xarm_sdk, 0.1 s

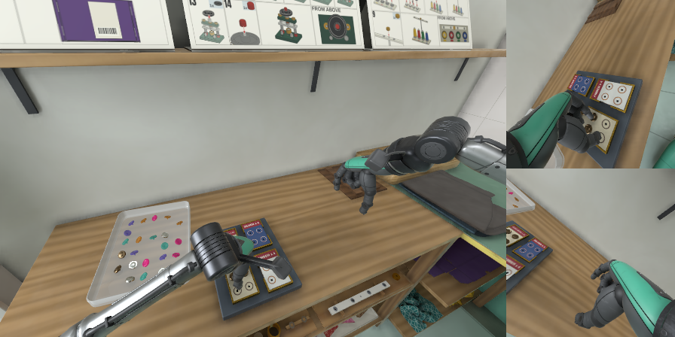R 491 -288 200, 0 -1 -100, 97 26 0, 49, tips 15 3 125, 15 91 125, 6 43 74, -10 40 66, -22 39 60. L 402 -16 52, -11 4 -99, -93 34 12, 15, tips 15 -26 124, 15 -68 126, 7 -44 74, -10 -41 66, -21 -39 59. Base. Head -6 26. Camera 145 -10 521, 83 -9 -54, -10 -99 1
right.set_servo_cartesian([490.6, -288.2, 200.1, -179.8, 0.4, 105.2])
right.set_gripper_position(436)
right.move_thumb(15.3, 2.8, 124.6)
right.move_index(14.9, 90.8, 125.1)
right.move_middle(6.3, 43.4, 73.9)
right.move_ring(-9.8, 40.0, 66.1)
right.move_little(-21.6, 38.7, 59.8)
left.set_servo_cartesian([402.5, -15.9, 52.2, 173.3, 0.0, -110.1])
left.set_gripper_position(134)
left.move_thumb(15.3, -25.9, 124.2)
left.move_index(15.2, -68.4, 125.6)
left.move_middle(6.7, -43.7, 73.9)
left.move_ring(-10.0, -40.6, 65.8)
left.move_little(-21.3, -39.1, 59.4)
base.move(0.0, 0.0, 0.0)
head.move(-6.0, 26.0)

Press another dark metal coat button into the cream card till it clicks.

right.set_servo_cartesian([490.5, -287.9, 200.8, -179.8, 0.4, 105.2])
right.set_gripper_position(439)
right.move_thumb(15.3, 2.7, 124.6)
right.move_index(14.9, 91.2, 125.0)
right.move_middle(6.3, 43.5, 73.3)
right.move_ring(-9.8, 40.4, 65.5)
right.move_little(-21.2, 39.2, 59.5)
left.set_servo_cartesian([410.2, 15.3, 64.8, 174.3, 0.3, -107.6])
left.set_gripper_position(118)
left.move_thumb(15.3, -27.9, 124.2)
left.move_index(15.2, -66.4, 125.6)
left.move_middle(6.6, -43.7, 73.4)
left.move_ring(-10.1, -40.7, 65.5)
left.move_little(-21.3, -39.1, 58.4)
base.move(0.1, 0.0, 0.0)
